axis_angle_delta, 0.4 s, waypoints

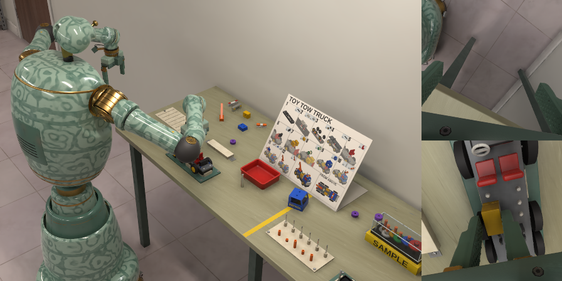R 391 -351 71, 1 1 -100, -98 18 0, 24. L 479 243 151, 0 0 -100, 98 19 0, 110. Base. Camera -928 -1592 1410, 61 54 -58, 66 -75 0

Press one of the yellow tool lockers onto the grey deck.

right position: 3.5 -0.8 6.9; rotation: -0.53 -0.14 0.84 0.4; gripper: 2.4
left position: 0.0 0.0 0.0
base: -0.1 0.1 -0.1
